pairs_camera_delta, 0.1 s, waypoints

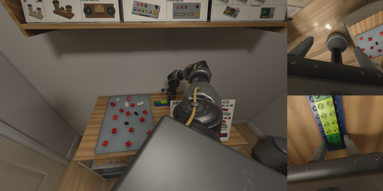R 256 54 947, 0 75 66, -15 -65 74, 46. L -543 106 195, 0 75 66, 58 -54 61, 110. Base. Head -54 41. Camera 692, 0 -75 -66

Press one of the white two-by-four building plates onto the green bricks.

R: position x=+0 y=-15 z=-12 rotation rx=+0.2 ry=-0.1 rz=-0.1 | L: position x=+0 y=+0 z=+0 | base forward=+0 left=+0 turn_left=+0.0 | head pan=+0.1 tilt=+0.0
